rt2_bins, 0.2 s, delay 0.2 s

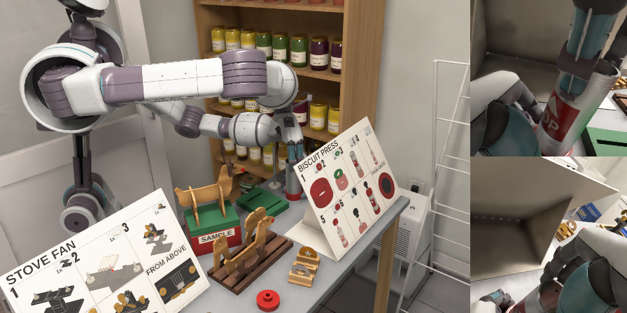R 657 -121 141, -1 0 -100, -10 -99 1, 42, tips 21 27 153, 34 88 154, 8 90 154. L 663 -116 19, -53 -52 -67, -70 71 0, 33, tips 22 -21 153, 22 -94 155, 9 -56 79. Base. Camera 333 -1319 840, 9 88 -47, 99 -15 -8

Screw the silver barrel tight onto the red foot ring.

0 128 128 128 127 128 49 197 128 128 128 128 128 128 128 128 128 128 128 128 128 128 128 216 128 128 128 128 128 128 128 128 128 128 128 128
